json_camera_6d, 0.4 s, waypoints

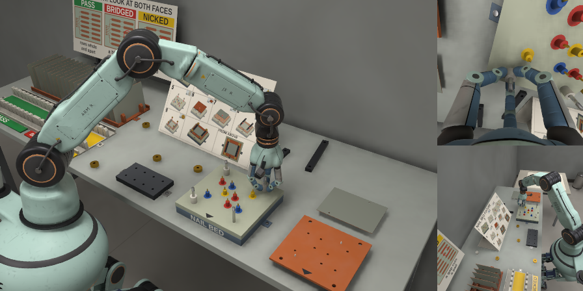R 135 115 1230, 3 83 56, -70 -39 60, 14, tips 0 -14 146, 13 7 146, -14 8 146. Base. Camera 853, -4 -83 -56
{"arm": {"position": [0.135, 0.115, 1.230], "rotation": [-0.716, 0.410, -0.565, -0.698, -0.389, 0.602], "gripper": 0.014, "thumb": [0.000, -0.014, 0.146], "index": [0.013, 0.007, 0.146], "middle": [-0.014, 0.008, 0.146]}, "base": [0.000, 0.000, 0.000]}

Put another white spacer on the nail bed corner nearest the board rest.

{"arm": {"position": [0.136, 0.120, 1.233], "rotation": [-0.716, 0.411, -0.564, -0.698, -0.388, 0.603], "gripper": 0.015, "thumb": [0.000, -0.017, 0.146], "index": [0.015, 0.008, 0.146], "middle": [-0.016, 0.009, 0.146]}, "base": [0.001, 0.000, 0.000]}
